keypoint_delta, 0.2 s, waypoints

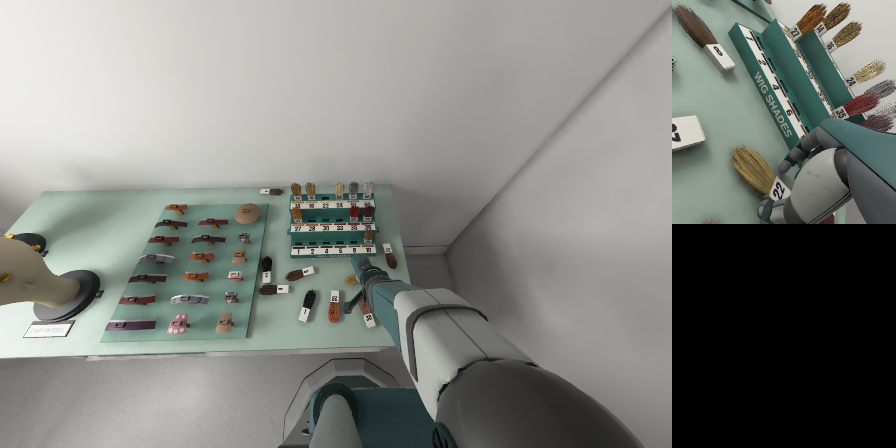R 85 690 251, 18 98 6, -31 -1 95, 23, tips 15 20 124, 15 72 125, 7 44 74. Base. Head 89 57. Camera 706, 0 84 54, 100 0 0

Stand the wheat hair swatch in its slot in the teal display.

R496501497515498508509498506t500500500i500500500m500500499 B500500500 E499500
